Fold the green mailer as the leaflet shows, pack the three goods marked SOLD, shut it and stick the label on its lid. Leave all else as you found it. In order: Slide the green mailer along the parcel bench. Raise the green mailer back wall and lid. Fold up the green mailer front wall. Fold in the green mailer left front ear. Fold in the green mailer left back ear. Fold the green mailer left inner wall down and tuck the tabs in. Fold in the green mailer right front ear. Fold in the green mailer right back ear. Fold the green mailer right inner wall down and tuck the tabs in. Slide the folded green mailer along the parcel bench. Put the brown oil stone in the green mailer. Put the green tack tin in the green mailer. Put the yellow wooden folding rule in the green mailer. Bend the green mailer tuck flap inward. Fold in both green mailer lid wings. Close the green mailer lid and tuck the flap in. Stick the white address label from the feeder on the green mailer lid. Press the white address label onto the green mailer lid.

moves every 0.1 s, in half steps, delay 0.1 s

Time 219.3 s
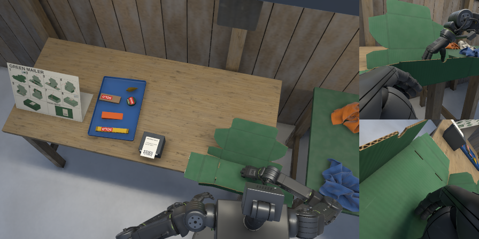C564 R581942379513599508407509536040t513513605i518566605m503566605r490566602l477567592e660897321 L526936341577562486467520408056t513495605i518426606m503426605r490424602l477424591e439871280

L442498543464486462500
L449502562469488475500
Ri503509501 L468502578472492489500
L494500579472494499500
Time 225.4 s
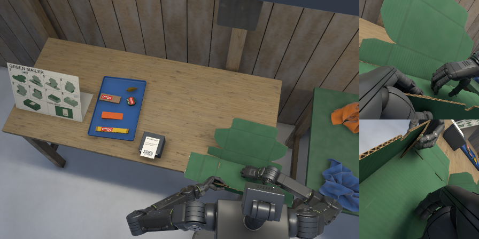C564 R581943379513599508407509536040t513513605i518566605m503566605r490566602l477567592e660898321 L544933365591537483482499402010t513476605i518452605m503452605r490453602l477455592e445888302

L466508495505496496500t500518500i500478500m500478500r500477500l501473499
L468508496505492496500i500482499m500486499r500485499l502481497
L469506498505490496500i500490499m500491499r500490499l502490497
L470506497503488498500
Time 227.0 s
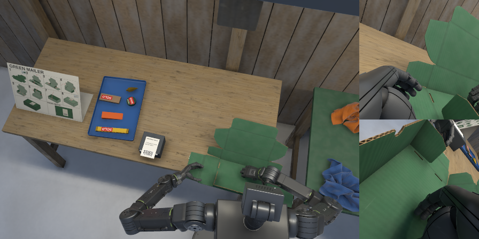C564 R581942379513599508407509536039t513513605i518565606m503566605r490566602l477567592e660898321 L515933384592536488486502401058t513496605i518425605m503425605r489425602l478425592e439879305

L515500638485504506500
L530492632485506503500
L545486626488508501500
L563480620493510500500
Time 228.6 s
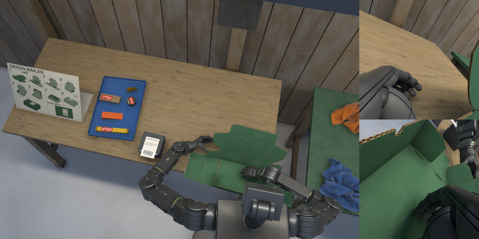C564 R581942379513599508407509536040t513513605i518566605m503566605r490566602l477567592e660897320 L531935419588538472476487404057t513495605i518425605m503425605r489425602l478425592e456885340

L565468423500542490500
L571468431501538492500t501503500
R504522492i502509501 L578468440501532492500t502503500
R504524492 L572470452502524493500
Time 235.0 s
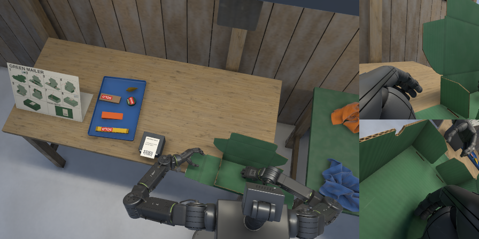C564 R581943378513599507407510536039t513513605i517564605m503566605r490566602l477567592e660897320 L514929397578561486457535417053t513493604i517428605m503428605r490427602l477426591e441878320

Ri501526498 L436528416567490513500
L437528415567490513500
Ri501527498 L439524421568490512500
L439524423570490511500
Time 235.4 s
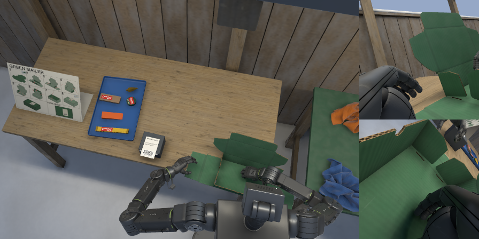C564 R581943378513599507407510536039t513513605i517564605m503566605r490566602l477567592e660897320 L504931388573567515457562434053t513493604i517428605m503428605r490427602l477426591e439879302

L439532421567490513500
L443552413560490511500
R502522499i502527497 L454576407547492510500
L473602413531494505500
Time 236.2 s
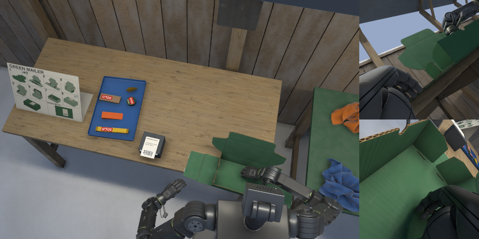C564 R581942378513599508407509536042t513513605i518571605m503566605r490566602l477567592e660897321 L491956366564558551454582465053t513493604i517428605m503428606r490427602l477426591e454895280

Ri501517499 L540546535
Ri502516499 L541516549
Ri502515499 L536496548497502502500
Ri502514499 L519472536498506504500
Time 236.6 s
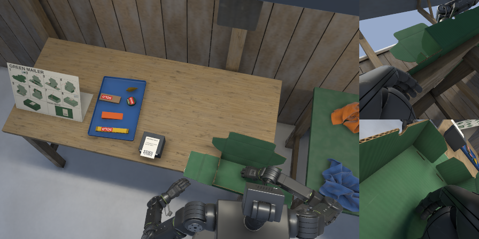C564 R581942378512599508407509536042t513513605i518570605m503566605r490566602l477567592e660897320 L497964372564558550454582465053t513493604i517428605m503428606r490427602l477426591e461903287

Ri502513499 L503448520496510505500
Ri501513500 L493432510496514508500e461472538
Ri501512500 L492422506493520510500e452462546
Ri501511500 L498410511491528514500l500501501
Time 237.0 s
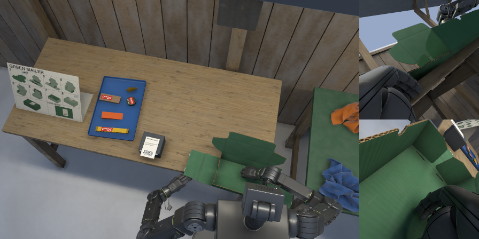C564 R581942378512599508407509536042t513513605i518569606m503566605r490566602l477567592e660897320 L498956376565561545449579466052t513493604i517428605m503428606r490427602l478427592e456900289

L509400518489536518500l499499500
Ri502510500 L523390525488546524500
L537388527489554528500
Ri502509500 L552386537494562532500m500499499
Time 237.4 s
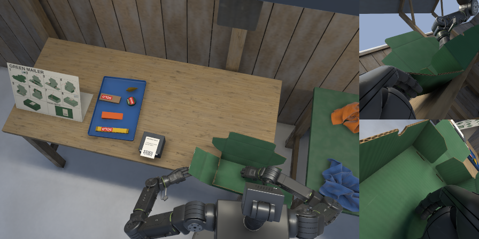C564 R581942378512599508407509536041t513513605i518569606m503566605r490566602l477567592e660897320 L500939380566570527435571474052t513493604i517428605m503428606r490427602l477427592e444887294

Ri502508500 L563394538495562534500
L572406531498558531500
Ri501507500 L581420520500548530500
L586436506502540523500
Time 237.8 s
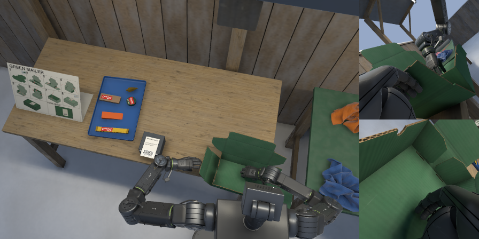C564 R580942378512599508407509536041t513513605i518568606m503566605r490566602l477567592e660897320 L511923385557582502418557498052t513493604i517428605m503428605r490427602l477426592e438876313

Ri501506500 L586450499504534519500
L580464494503528515500m500499501
Ri501505500 L574472493504526512500
Ri501504500 L571478492505530506500
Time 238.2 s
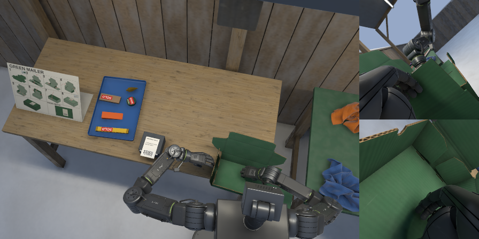C564 R580942378512599508407509536041t513513605i518569605m503566605r490566602l477567592e660897320 L523916386547588493413547514052t513493604i517428605m503428605r490427602l477426592e442877325

L566486491504530502500m500498500e579542598
Ri501503501 L561498488e570534585
R505524494i501502501 L553510481502514499500e561530567
Ri501502502 L546520478502506499500
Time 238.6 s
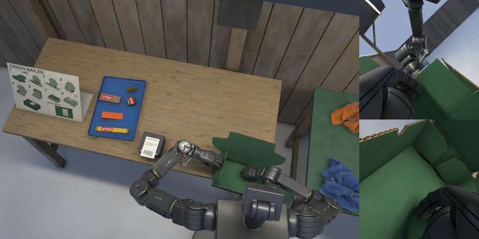C564 R580943378512599508407509536041t513513605i518568605m503566605r490566602l477567592e660898320 L533914386543589488415545526052t513493604i517429605m503428605r490427602l477426592e448880334

Ri501502502 L541526478i500498500
Ri501502502 L536532481
L530534483
Ri501502501 L522534486i501499500
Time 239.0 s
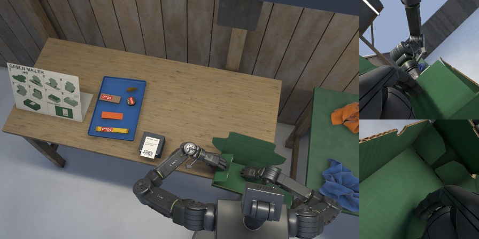C564 R580942378512599508407508536040t513513605i518567606m503566605r490566602l477567592e660898320 L538919384544589487415546527053t513493604i517428605m503427605r490427602l477426592e451883336

L515534489m500501500
Ri501501501 L504534492
R508524494 L496532495m500503500
Ri501501500 L492526496i500501500m500504500
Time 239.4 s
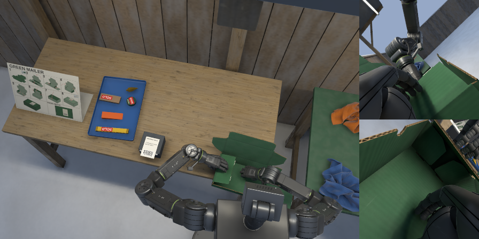C564 R580942378512599508407508536040t513513605i517567606m503566605r490566602l477567592e660898320 L539925384544589487415546527054t513493604i518427605m503425605r490427602l477426592e453885336

Ri501500500 L492520496
L490512497m500505500
L490506497m500505500
Ri501499501 L490504497m500506500
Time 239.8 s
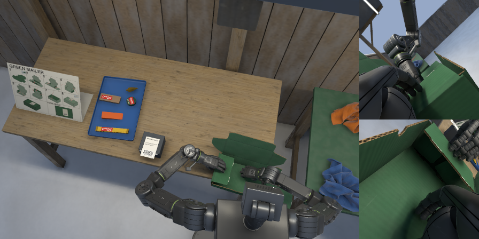C564 R580942378512599508407509536041t513513605i518567605m503566605r490566602l477567592e660898320 L537928385544589487415546527054t513493604i518427605m503425605r490427602l477426592e453886335

L492502496i499502500m500507500
R508524494 Lm500508500
Ri501498501 Lm500510500
Li500504500
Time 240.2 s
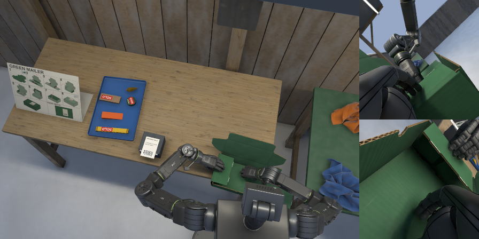C564 R580942378512599508407508536041t513513605i518567605m503566605r490566602l477567592e660898320 L535928385544589487415546527056t513493604i517426605m503423606r490427602l477426592e453886334

Ri501497501 Lm500512499
hold
Li500504500m501513498
Ri501497500 Li500505500m501514498
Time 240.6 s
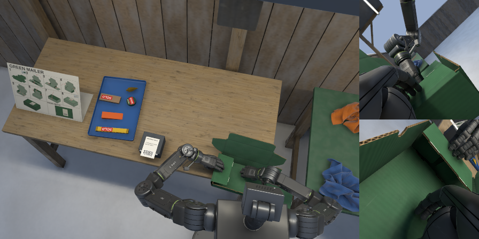C564 R580942378512599508407508536040t513513605i518567606m503566605r490566602l477567592e660898320 L535928385544589487415546527055t513493604i517427605m503424606r490427602l477426592e453886334

hold
Ri501496500 Lm500514498
hold
hold
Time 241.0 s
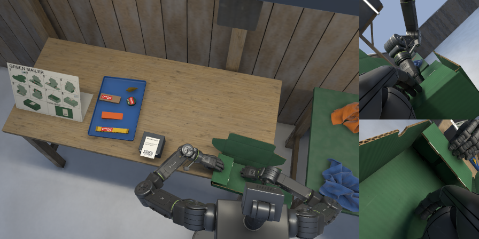C564 R580943378512599508407508536040t513513605i518567605m503566605r490566602l477567592e660898321 L535928385544589487415546527053t513493604i517428605m503426605r490427602l477426592e453886334

Lm500513498
Ri501495501 L507498492505502504500t500494500i500502500m500504500r500505500l500505500
L507496492505502511500t500489500i500501500m500501500r500511500l500511500
R510524493 L510494493507502517500t500487500m500500501r500512500l500512500
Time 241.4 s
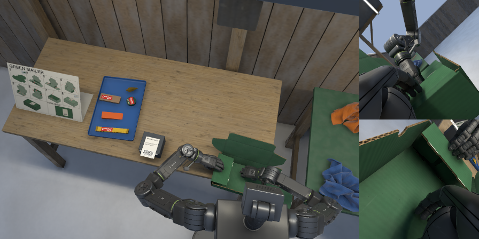C564 R580942378512599508407508536040t513513605i518566605m503566605r490566602l477567592e660898321 L535928385543589487415545527051t513491604i517428605m503426605r490430602l477430592e452886334

L514498492506502515500t500489500i500501500r500506500l500511500
Ri501495500 L518502491507502512500t500490500r500500499l500512500
L522506489507502512500t500491500l500510500
L523510488506502515500t500491500m500500499l500505500
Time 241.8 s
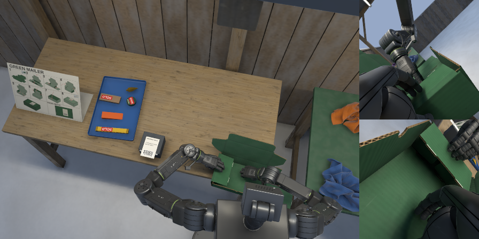C564 R580942378512599508407508536040t513513605i518566606m503566605r490566602l477567592e660898320 L535928385536593490412538528037t513477604i518428605m503425606r490432602l477445592e452884336

L522510489507500517500t500498498i500505500m500503499r500501500l500485500
L519512489507502520500
L516510488508502524500t500498499i500508500m500505500l500492499
L513510491509502526500i500506500l500498499
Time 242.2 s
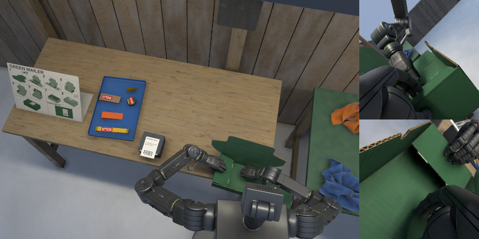C564 R580942378512599508407508536040t513513605i518566605m503566605r490566602l477567592e660898320 L537930385528596493408529528032t513473603i518430605m503428605r490432602l477434592e453884338

L511508492509502523500i500504500l500499500
Ri501494500 L510508490508502521500l499500500
L508508491509502518500r500501500
L508510491506502515500l500501500
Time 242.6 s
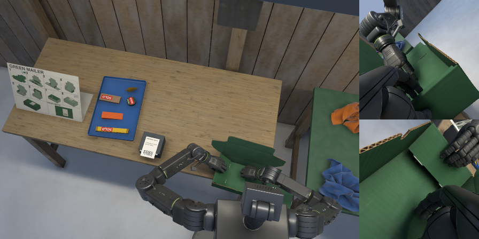C564 R580942378512599508407508536040t513513605i518566605m503566605r490566602l477567592e660898320 L537932385515599496406516529028t513472604i518432605m503431605r490432602l477434592e454882340

L507510492505502514500t501497499
L507512492505502514500
L508520491506502518500
Ri501493500 L508528491504502519500
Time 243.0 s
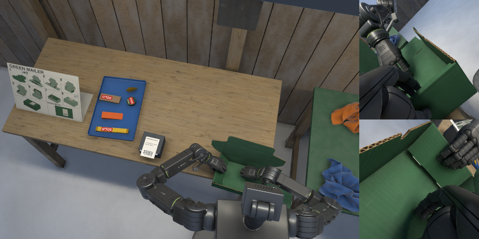C564 R580942378512599508407508536040t513513605i518566605m503566605r490566602l477567592e660898320 L537933385508600498405508529027t513471603i518432605m503431605r490433602l477434592e455882342

L511530492497504517500i500503500m500501500r500501500
L510528493494504512500t500497499i500504500
L510520493t500495499m500502500
L508512491497502502500t500494499i500504500
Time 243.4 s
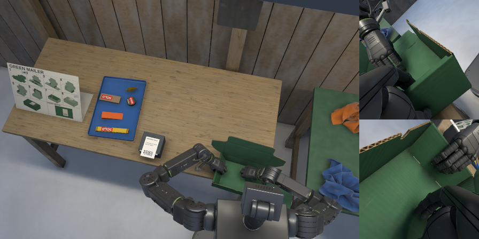C564 R580942379512599508407508536040t513513605i518566605m503566605r490566602l477567592e660898320 L537938385499600496404501529026t513471603i518433605m503431605r490433602l477434592e457883344

Lt500493498i499504500m500502500r500502500
L507500490500502497500t500492498i499506500m500502500r500501500l500501500
Ri500493500 L507498490501504492500t501491497i500507500m500503500
Ri500492500 L506494491501504487500t501490496i500508499r500502500
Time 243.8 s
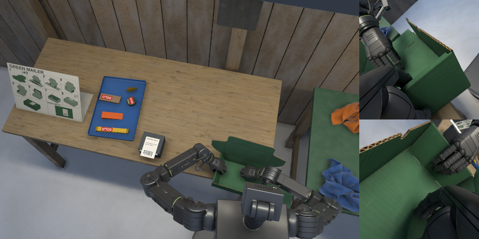C564 R580942378512599508407508536040t513513605i518566605m503566605r490566602l477567592e660898320 L537939385499600494404501529024t513470603i517434605m503433605r490433602l477435592e458884344

R510526493 L506490491500502483500t501489496m500504499
L506486491501502482500t501488496i500509499l500501500
L506482491504502482500t501487495i500509499m500504499r500502500
L506480491504502485500t502485494i500510498r500502500
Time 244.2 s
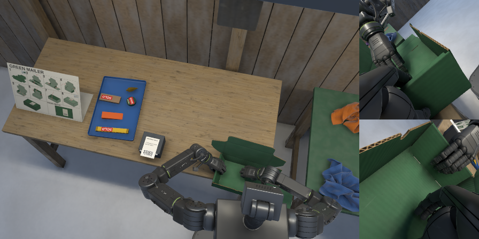C564 R580943379512599508407508536040t513513605i517565605m503566605r490566602l477567592e660898320 L537938385508599494405510529022t513470603i518436605m503434605r490434602l477435592e457884342

L506480491506502488500t502483493i499510498m500504499r500503500l500501500
L508484491504502492500t502482492i499510498r500503500
L508488491504502495500t502481492i499510498m500504499r500503500
Ri501494501 Li500511498l500501500
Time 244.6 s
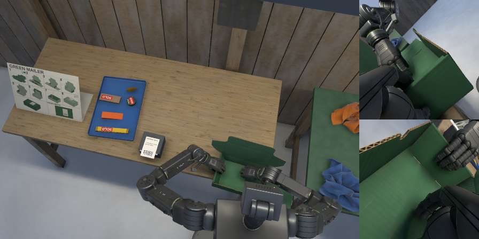C564 R580943379512599508407508536039t513513605i517563605m503566605r490566602l477567592e660898320 L537936385515599496406515529017t513467603i517438605m503436604r490437602l477436592e455884340

Ri501496501 Lt502481492i500512498r500503499
Lt503480490i500513497m500504499r500504499l500501500
Ri501497501 Lt503478490m500505499l500501500
R511524492i501498501 Lt503477488i500514496
Lt503476488i500515496m500505499l500502500
Ri501499500 L507492492500502497500t503475487m500506499
L507488492499502496500t503474486i499516496r500504499
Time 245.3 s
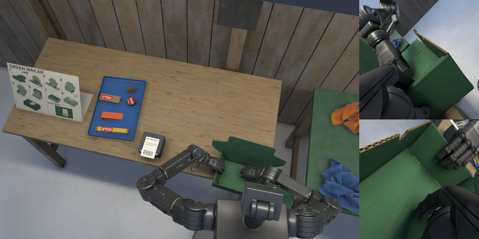C564 R580942379512599508407508536039t513513605i518563606m503566605r490566602l477567592e660898320 L537936385515599496406516529016t513467603i518439605m503438604r490438602l477438592e454884340

Ri501499500 L506486491500502493500t504473485l499502500
Ri501499501 L506484491t504472485i499517496
Ri501500501 L506484491i500517495m500506498l500502500
Ri500500501 L507484492t504471484
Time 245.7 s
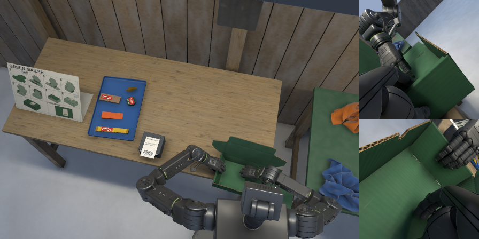C564 R580942379512599508407509536039t513513605i518563605m503566605r490566602l477567592e660898320 L537935385518598495406519529015t513467603i517439605m503439605r489439602l477440592e454884339

Ri500501501 Lm500507498
R510524493 Li499517495l500502500
R510524493i500502501
R510522493
Ri500502502 L505492494
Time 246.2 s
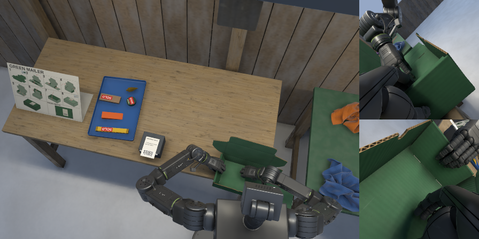C564 R580942379512599507407509536039t513513605i518564605m503566605r490566602l477567592e660898320 L537934385519598495406519530015t513467604i517440605m503439605r489439602l477441592e454884339

Ri500503502
L505494494
L507508492499502513500
Ri501504501 L510524493499502526500
R508522494 L512532493499502533500
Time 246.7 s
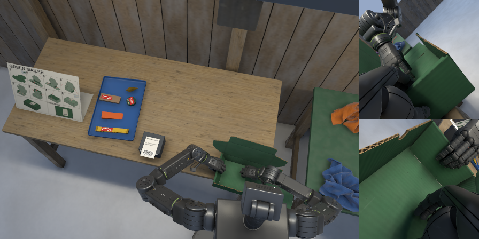C564 R580942378512599507407509536039t513513605i517564606m503566605r490566602l477567592e660898320 L537935385517598495406518530015t513467604i517440605m503439605r489439601l477441592e454884340

L512532493498502534500
R506522495 L511536492496504525500t504470483i500519495m501508499l500502500
R505524496 L510540490495504516500
R503526498
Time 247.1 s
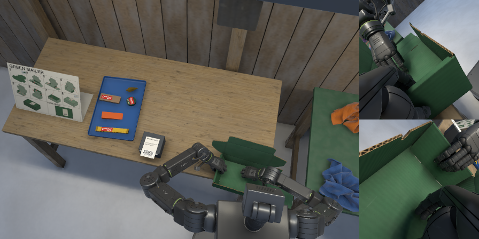C564 R581942378513599508407509536040t513513605i517566606m503566605r490566602l477567592e660898321 L537937385501600493404503529016t514468604i518439605m503438604r489438601l477441592e458883345

R505526496 L506536488
hold
hold
hold
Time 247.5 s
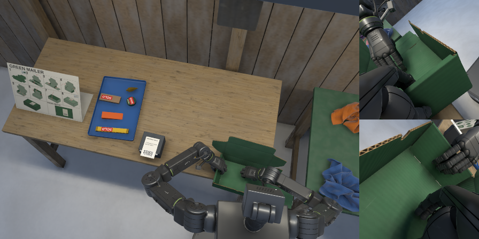C564 R580942378512599508407509536040t513513605i517565605m503566605r490566602l477567592e659898321 L538938386500600491404502529017t515468604i519439605m504438604r490438601l478440592e459884346

Ri503503500 L505530486
L506524488
L506522488
R506524495 L505520489
hold
Ri502503502 L505518489
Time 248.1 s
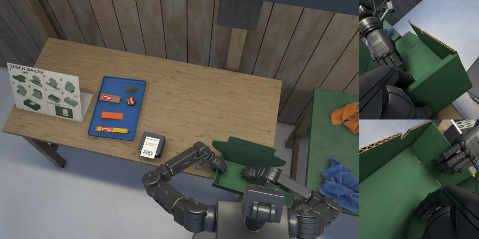C564 R580943378512599508407509536039t513513605i518565604m503566605r490566602l477567592e660898321 L538938386499600491404502529017t515468604i519439605m504438605r490438601l478440592e459884346

hold
Ri502504502
hold
Ri503504502
hold
hold
Ri502505501
hold
hold
L505520489
L505522489
Ri502506500
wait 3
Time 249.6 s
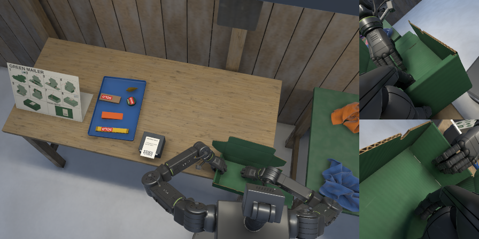C564 R581943378512599508407509536040t513513605i518566605m503566605r490566602l477567592e660898321 L538938386499600491404502529017t515468604i519439605m504438605r490438601l478440592e459884346

Ri503505501
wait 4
Ri502505502 L504506492501502502500
L505512489502502503500
L501518487505502504500
L499522486508502501500
L497520485508502497500
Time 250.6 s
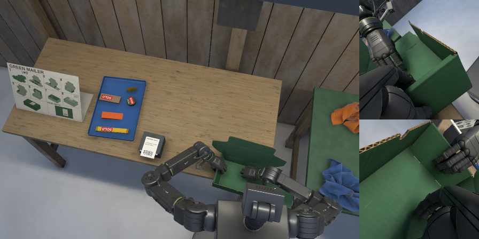C564 R580942378512599508407509536039t513513605i518564606m503566605r490566602l477567592e660898321 L537937386499600491404502529017t515468604i519438605m504437605r489438601l478440592e459883346

Ri502506501 L496518488506502491500
L496514488502502486500
L496510488501502484500
R505524494 L496504488502502486500
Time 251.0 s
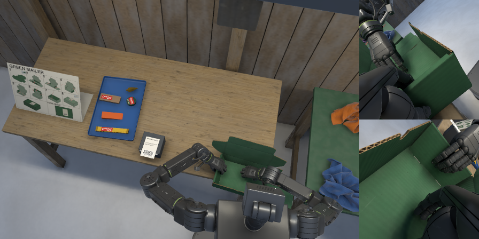C564 R580942378512599508407508536039t513513605i518565606m503566605r490566602l477567592e660898321 L537938386504600494405506529017t514467603i519438605m504437605r489437602l477440592e457884343

L497500490503500488500
Ri502507500 L499496488505500489500
L501494487506500491500
Ri501508500 L502494489
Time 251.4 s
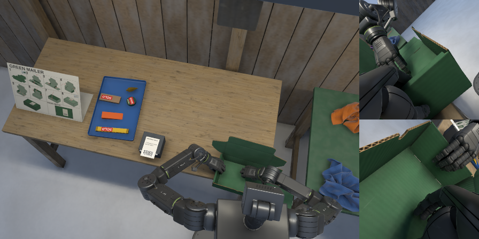C564 R580942379512599508407509536039t513513605i518564606m503566605r490566602l477567592e660898321 L536937386512599495405513529012t514465603i518440605m504439605r489439602l476440592e455884341

L505494489
Ri500508501 Lt503473484i499517494m500507497r500503500l500503499
L506494491502502499500
hold
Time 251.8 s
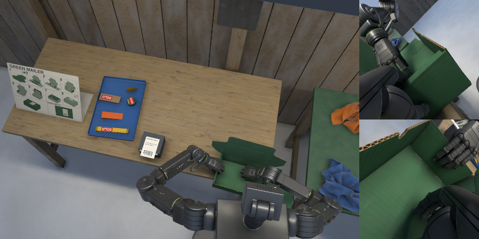C564 R580943378513599507407509536039t513513605i518565605m503566605r490566602l477567592e660898320 L536937385515599496405515529007t514463603i518444605m504443605r489442601l477442592e454884339

Ri500509502 Lt503473484i499513496m500503499r500503500l500502500
hold
L510498493501502504500t503475486i499512496m500502500
Ri500510501 L511508492499502516500t503478488i499511496l501502500
L512518493498502524500t502481490i500509497m500501500
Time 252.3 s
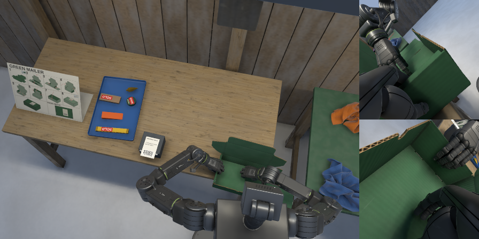C564 R580942378513599507407509536039t513513605i518564605m503566605r490566602l477567592e660898320 L536937385515599496406515529004t514462603i518446605m504444604r489444602l476443591e454884339

L514526492496502528500t502484492i500507498m499500500
R508524497 L514530492495504524500t501486494i500507498l500502500
Ri501510501 L515532489493504518500t501486493i499509497m500502499l500501500
L513526491494504509500t501483492i499510497
